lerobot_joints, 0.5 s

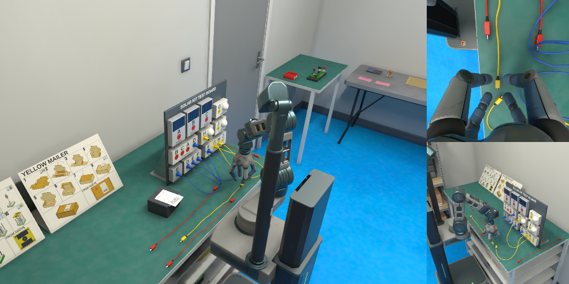R joints 93 -69 -2 138 -1 44 20, 283 -261 65, 0 2 -100, 74 -67 -1, 40, tips 0 -29 157, 28 0 158, 0 31 157, -31 0 157. Torso joints 585. Base. Camera -444 1044 1214, 49 -69 -53, -80 -60 4
{"j1.pos": 92.6, "j2.pos": -69.0, "j3.pos": -1.8, "j4.pos": 138.4, "j5.pos": -1.1, "j6.pos": 43.7, "j7.pos": 19.7, "grip.pos": 25, "thumb_x.pos": 0.0, "thumb_y.pos": -28.5, "thumb_z.pos": 157.1, "index_x.pos": 28.1, "index_y.pos": 0.0, "index_z.pos": 157.8, "middle_x.pos": 0.0, "middle_y.pos": 30.6, "middle_z.pos": 157.4, "ring_x.pos": -30.5, "ring_y.pos": 0.0, "ring_z.pos": 157.5, "t1.pos": 585.2, "forward.pos": 0.0, "left.pos": 0.0, "turn_left.pos": 0.0}

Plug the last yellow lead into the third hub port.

{"j1.pos": 99.4, "j2.pos": -77.6, "j3.pos": 8.8, "j4.pos": 135.8, "j5.pos": -1.0, "j6.pos": 35.8, "j7.pos": 23.3, "grip.pos": 25, "thumb_x.pos": 0.0, "thumb_y.pos": -29.3, "thumb_z.pos": 157.2, "index_x.pos": 28.1, "index_y.pos": 0.0, "index_z.pos": 157.7, "middle_x.pos": 0.0, "middle_y.pos": 31.0, "middle_z.pos": 157.5, "ring_x.pos": -30.7, "ring_y.pos": 0.0, "ring_z.pos": 157.5, "t1.pos": 585.3, "forward.pos": 0.0, "left.pos": 0.0, "turn_left.pos": 0.0}
